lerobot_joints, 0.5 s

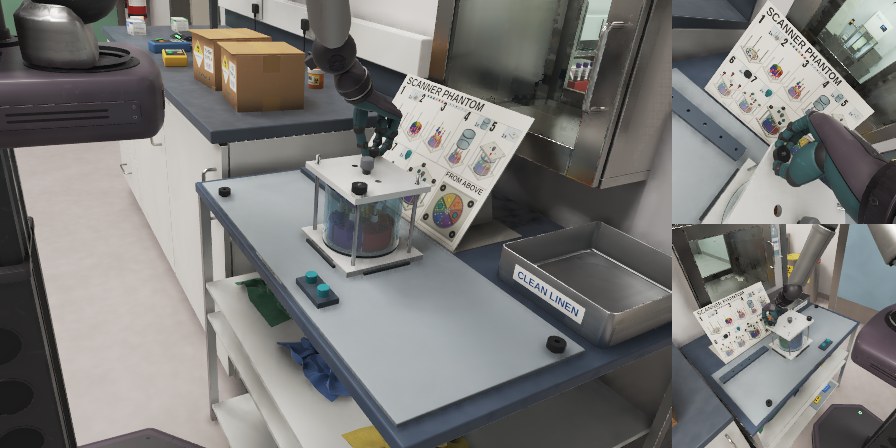R joints 5 54 20 107 22 -21 -35, 575 126 957, 5 2 -100, 97 23 5, 18, tips 14 29 124, 24 61 125, 5 64 125, -10 43 56, -22 41 51. Torso joints 853. Base. Camera 48 -814 1317, 39 81 -44, 91 -41 6
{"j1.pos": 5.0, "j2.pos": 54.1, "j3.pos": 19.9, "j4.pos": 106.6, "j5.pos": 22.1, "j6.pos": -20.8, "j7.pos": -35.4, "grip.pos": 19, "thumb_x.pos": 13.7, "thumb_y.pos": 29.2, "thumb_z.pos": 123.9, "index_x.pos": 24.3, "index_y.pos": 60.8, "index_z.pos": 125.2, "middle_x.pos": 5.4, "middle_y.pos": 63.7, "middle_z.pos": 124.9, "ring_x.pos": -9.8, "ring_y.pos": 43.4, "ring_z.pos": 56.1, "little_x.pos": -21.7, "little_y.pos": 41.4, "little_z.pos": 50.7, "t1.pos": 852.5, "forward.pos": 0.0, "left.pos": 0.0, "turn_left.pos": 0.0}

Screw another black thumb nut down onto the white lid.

{"j1.pos": 0.9, "j2.pos": 53.3, "j3.pos": 16.9, "j4.pos": 106.9, "j5.pos": 29.1, "j6.pos": -22.7, "j7.pos": -34.3, "grip.pos": 3, "thumb_x.pos": 19.7, "thumb_y.pos": 56.2, "thumb_z.pos": 113.9, "index_x.pos": 21.5, "index_y.pos": 46.7, "index_z.pos": 120.1, "middle_x.pos": 5.4, "middle_y.pos": 49.7, "middle_z.pos": 118.9, "ring_x.pos": -9.9, "ring_y.pos": 43.6, "ring_z.pos": 56.1, "little_x.pos": -21.0, "little_y.pos": 40.6, "little_z.pos": 51.1, "t1.pos": 852.5, "forward.pos": 0.2, "left.pos": 0.0, "turn_left.pos": 0.0}
